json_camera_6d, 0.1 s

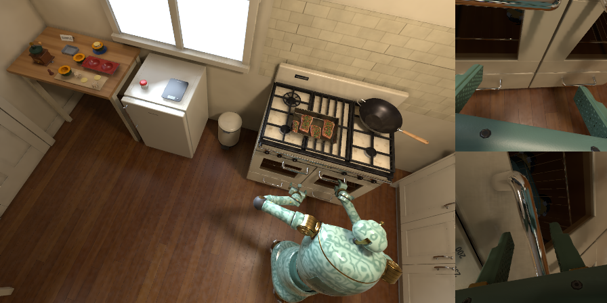R 862 255 1888, 19 -36 91, -21 90 39, 44. L 550 283 1880, 35 -30 89, 86 47 -18, 110. Base. Camera 2474, 4 -44 -90
{"right": {"position": [0.862, 0.255, 1.888], "rotation": [0.959, 0.264, -0.100, -0.206, 0.896, 0.393], "gripper": 0.044}, "left": {"position": [0.550, 0.283, 1.880], "rotation": [0.363, -0.829, -0.425, 0.863, 0.471, -0.182], "gripper": 0.110}, "base": [0.000, 0.000, 0.000]}

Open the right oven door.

{"right": {"position": [0.868, 0.244, 1.913], "rotation": [0.959, 0.265, -0.099, -0.207, 0.896, 0.393], "gripper": 0.038}, "left": {"position": [0.550, 0.283, 1.879], "rotation": [0.363, -0.829, -0.426, 0.863, 0.471, -0.182], "gripper": 0.110}, "base": [0.000, 0.000, 0.000]}
